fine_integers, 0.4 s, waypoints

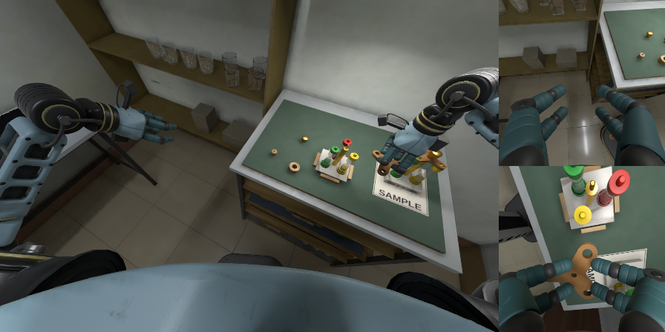R 416 -371 153, -4 2 -100, 83 -56 -4, 20, tips 19 -18 109, 19 18 109, -19 19 109, -19 -18 109. L 461 277 203, 58 -34 -75, -50 -86 0, 43, tips 19 29 131, 19 -30 131, -19 -29 131, -19 29 131. Base. Camera 122 4 552, 54 3 -84, 6 -100 0
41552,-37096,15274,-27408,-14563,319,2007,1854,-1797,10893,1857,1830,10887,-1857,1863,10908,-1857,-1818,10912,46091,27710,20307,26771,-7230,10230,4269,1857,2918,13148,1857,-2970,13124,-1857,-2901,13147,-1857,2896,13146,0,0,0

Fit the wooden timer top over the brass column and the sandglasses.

47018,-31585,18135,-30498,-4566,57,529,1854,-896,10292,1857,429,9885,-1857,461,9907,-1857,-419,9812,46096,27710,20297,26711,-7313,10211,4320,1858,2956,13143,1857,-2928,13124,-1857,-2910,13141,-1857,2904,13140,-7,-2,3
